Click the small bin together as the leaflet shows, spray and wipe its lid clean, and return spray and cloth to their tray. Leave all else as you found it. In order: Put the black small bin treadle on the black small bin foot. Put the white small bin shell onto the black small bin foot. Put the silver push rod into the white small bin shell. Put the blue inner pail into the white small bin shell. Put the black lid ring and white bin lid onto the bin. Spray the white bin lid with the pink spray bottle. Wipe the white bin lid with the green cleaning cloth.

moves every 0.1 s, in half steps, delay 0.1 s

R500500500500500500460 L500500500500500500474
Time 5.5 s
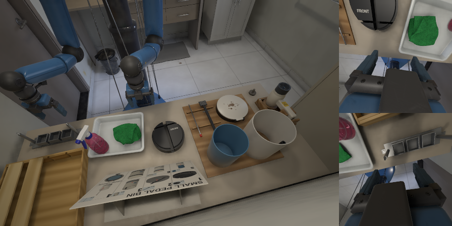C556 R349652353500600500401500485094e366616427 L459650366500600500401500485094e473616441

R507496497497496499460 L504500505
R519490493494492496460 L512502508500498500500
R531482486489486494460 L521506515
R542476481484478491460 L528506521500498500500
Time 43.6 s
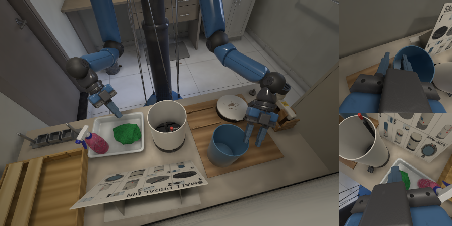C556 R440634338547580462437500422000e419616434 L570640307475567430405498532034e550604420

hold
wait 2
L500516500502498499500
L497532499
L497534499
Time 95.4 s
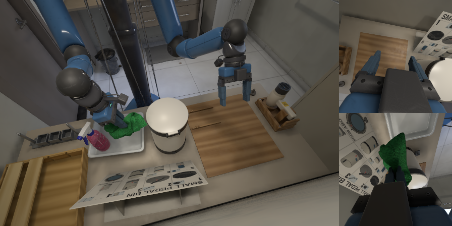C556 R449626324526597502489500599010e398596388 L554614338513582444402500479080e503609422

R466594541498500514500
R468596542499500513500
R469594544499500513500
R469594544498500514500
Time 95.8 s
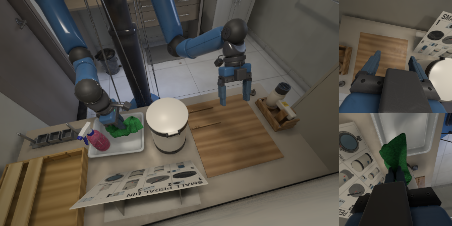C556 R441646333515599501489500599010e393605400 L554614338513582444402500479080e503609422

R470592542498500514500
R471586539499500513500
R474578535499500512500
R481560526499500507500
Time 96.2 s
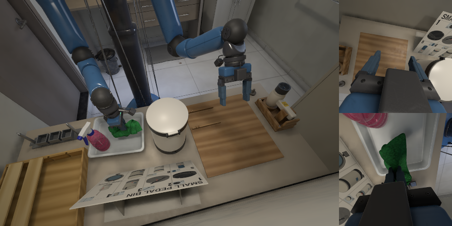C556 R434667342504600500488500599010e389611410 L554614338513582444402500479080e503609422

R488538518500500504500
R493518510
R499504503
hold
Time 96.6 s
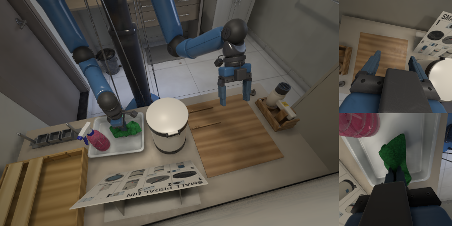C556 R431677347500600500488500599010e387612414 L554614338513582444402500479080e503609422

hold
hold
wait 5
R500502500
R498518501
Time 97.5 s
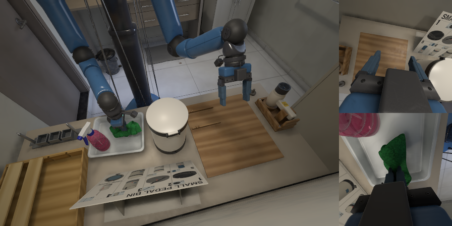C556 R431677347500600500488500599010e388612413 L554614338513582444402500479080e503609422

R498536501
R498546501
R498546501498500501500
R498540501
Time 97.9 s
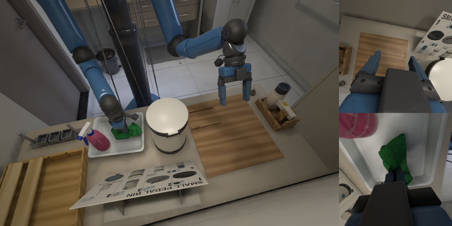C556 R431683347500600500488500599010e388612413 L554614338513582444402500479080e503609422

R501532502500500500540
R501518502500500500540
R500504500500500500540
R500500500500500500540
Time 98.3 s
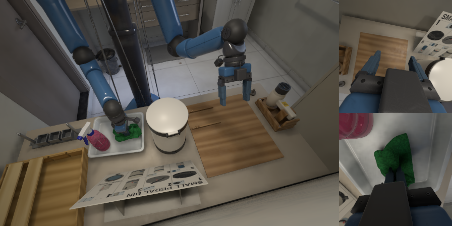C556 R431690347500600500488500599010e389611412 L554614338513582444402500479080e503609422

R500502500500500500540
R500500500500500500536
hold
hold
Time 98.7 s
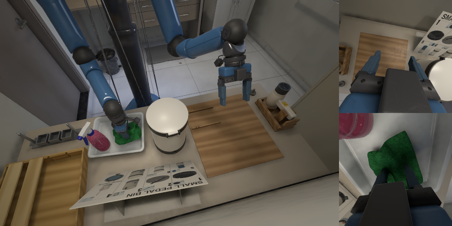C556 R431690347500600500488500599057e389611412 L554614338513582444402500479080e503609422

hold
hold
hold
R500480500
R500460500
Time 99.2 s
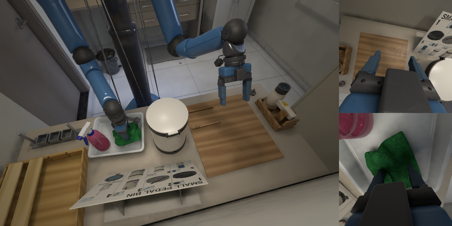C556 R431690347500600500488500599066e389611412 L554614338513582444402500479080e503609422

R500446500
R499434503500500500523
R499420503
R500412500
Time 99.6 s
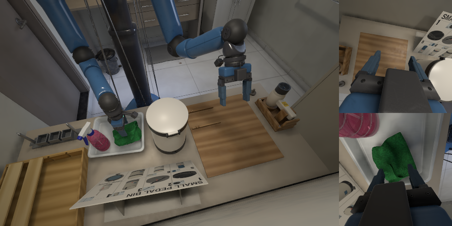C556 R431676347500600499488501599066e387612414 L554614338513582444402500479080e503609422

R502416499
R502426499
R500446500
R500464500
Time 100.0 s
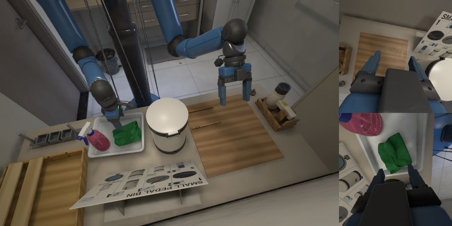C556 R431659347500600499488501599066e388612414 L554614338513582444402500479080e503609422

R500482500
R500494500
hold
hold
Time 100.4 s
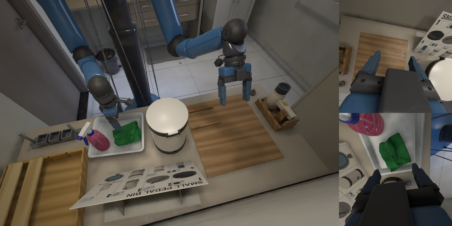C556 R431655347500600499488501599089e388612413 L554614338513582444402500479080e503609422

hold
hold
hold
hold
